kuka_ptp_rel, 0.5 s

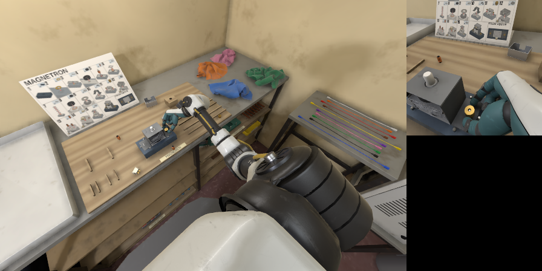R joints 21 23 83 61 -70 2, 543 -236 70, -8 64 -77, 99 12 0, 11, tips 15 28 124, 15 65 126, 6 43 74, -10 40 66, -21 39 60. Torso joints 442. Base. Head -41 53. Camera 48 -52 677, 45 -39 -80, -65 -76 0

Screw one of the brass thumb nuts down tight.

PTP_REL {A1 12.82, A2 -1.46, A3 -18.90, A4 4.92, A5 -13.34, A6 -20.82}
GRIP(10.3)
